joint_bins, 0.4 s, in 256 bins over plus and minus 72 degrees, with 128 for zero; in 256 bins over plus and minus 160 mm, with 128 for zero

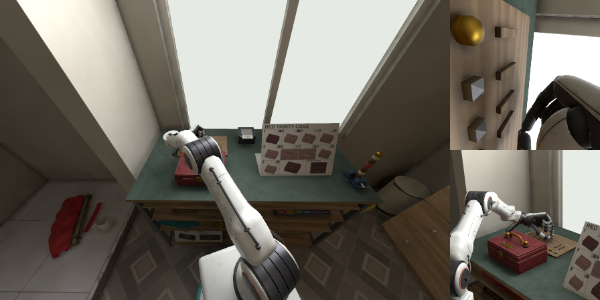R joints -18 58 64 -96 70 26, 846 1 39, -3 -83 -55, 100 -5 1, 0, tips 24 53 155, 26 80 156, 9 64 89, -14 61 80, -31 59 73. Torso joints 496. Base. Camera 22 133 708, 70 -22 -68, -30 -95 0

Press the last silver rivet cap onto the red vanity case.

128 131 127 127 129 129 0 128 128 128 128 128 128 128 128 128 128 128 128 128 128 128 128 128 128 128
